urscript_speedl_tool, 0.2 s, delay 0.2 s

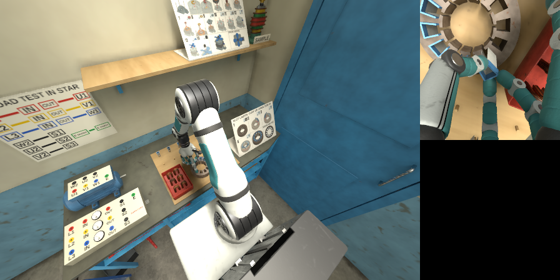R -120 782 508, 16 98 -14, -98 14 -14, 16, tips 0 -17 147, 89 -29 145, 9 13 146, -9 12 146, -89 -29 145. Base. Camera 885, 0 75 66, 100 0 0

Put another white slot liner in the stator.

speedl(in_tool([0.012, -0.009, 0.025, -0.18, -0.22, 0.02]), a=5)
rq_move(254)
set_thumb([0.000, 0.000, 0.000])
set_index([0.000, 0.000, 0.000])
set_middle([0.000, 0.000, 0.000])
set_ring([0.000, 0.000, 0.000])
set_little([0.000, 0.000, 0.000])
set_base([0.000, 0.000, 0.00])
